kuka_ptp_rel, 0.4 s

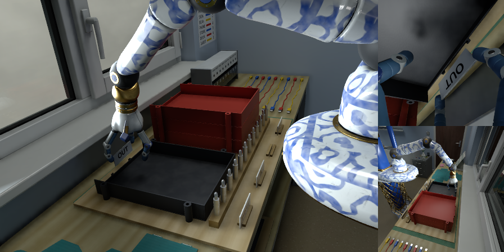R joints -17 65 -23 72 26 38 -11, 680 20 82, 19 -7 -98, 98 1 19, 96, tips 0 -52 147, 52 28 146, -50 27 146. Torso joints 583. Base. Camera 152 642 519, 41 -81 -42, -90 -42 -8

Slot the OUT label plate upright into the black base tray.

PTP_REL {A1 0.73, A2 3.16, A3 0.32, A4 -3.62, A5 0.03, A6 0.30, A7 0.67}
GRIP(81.2)
